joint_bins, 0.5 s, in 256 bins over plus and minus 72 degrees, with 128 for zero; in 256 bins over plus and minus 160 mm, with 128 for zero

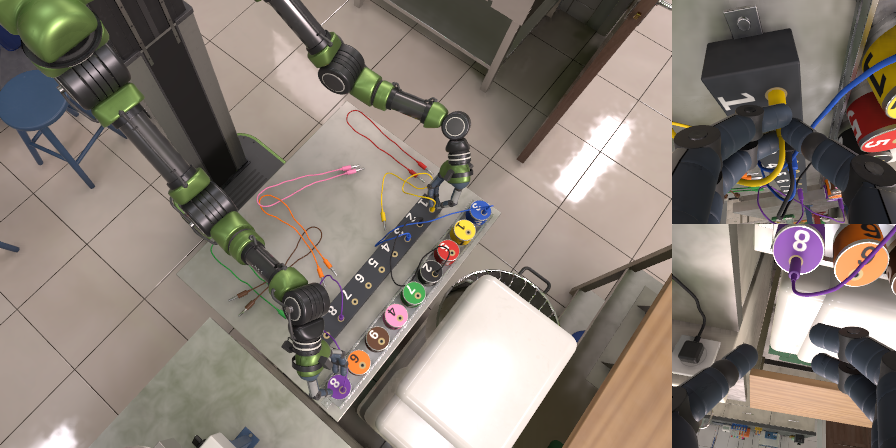R joints 4 43 67 -39 -67 -99, 838 -339 222, 53 -2 -85, -24 96 -17, 36, tips 0 -27 146, 12 26 147, -12 26 146. L joints 13 36 56 50 -60 152, 743 228 83, 5 -53 -85, 97 -19 17, 0, tips 0 7 145, 12 -4 144, -12 -8 148. Torso joints 623. Base. Camera 855 -362 1369, -21 26 -94, 76 65 1

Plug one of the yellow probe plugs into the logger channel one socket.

128 128 127 128 128 128 73 128 128 128 128 128 128 128 128 128 128 129 127 128 128 127 76 128 151 132 128 105 130 128 104 130 128 128 128 128
